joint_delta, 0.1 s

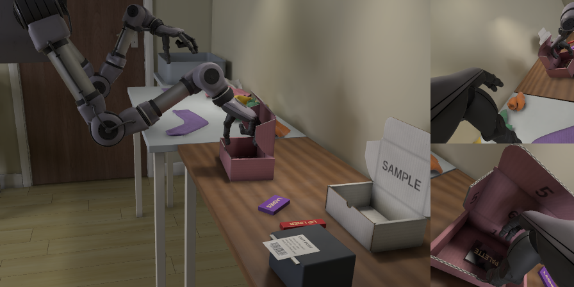R joints 20 11 101 -1 -85 18, 567 -363 92, 1 0 -100, 95 -31 1, 67, tips 15 5 124, 24 87 125, 5 88 125, -11 40 66, -27 38 60. L joints 28 -1 127 36 -100 -17, 539 141 275, 30 -27 -91, -68 61 -41, 96, tips 15 12 123, 26 -105 124, 5 -107 125, -11 -40 66, -27 -37 59. Torso joints 408. Base. Camera 14 -1486 508, 36 87 -32, 93 -38 3

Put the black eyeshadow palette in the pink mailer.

R439512617503436522499t499501500i500500500m500499500r500500500l500500499 L501499499499500499500t500500500i500500500m500500501r500499499l500500499 B500500500
